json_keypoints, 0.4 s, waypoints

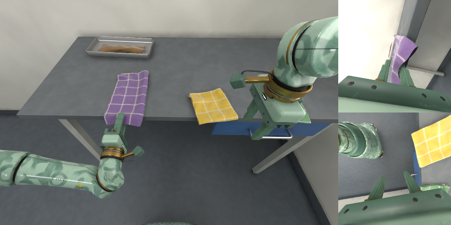R 373 -215 995, 0 1 -100, 100 1 0, 50. L 481 170 870, 100 -1 0, 0 -1 -100, 26. Base. Head 0 52. Camera 158 0 1324, 62 0 -79, 0 -100 0
{"right": {"points": [372.4, -216.3, 1114.7, 337.5, -215.5, 994.7, 407.9, -215.0, 994.8]}, "left": {"points": [361.0, 172.0, 869.9, 480.9, 170.1, 846.3, 481.1, 170.4, 892.7]}, "base": [0.0, 0.0, 0.000], "head": [-0.002, 0.908]}

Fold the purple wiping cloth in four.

{"right": {"points": [372.6, -216.3, 1114.6, 337.6, -215.6, 994.6, 408.1, -215.0, 994.7]}, "left": {"points": [360.1, 172.0, 866.1, 480.0, 170.1, 855.7, 480.1, 170.3, 875.7]}, "head": [-0.001, 0.908]}
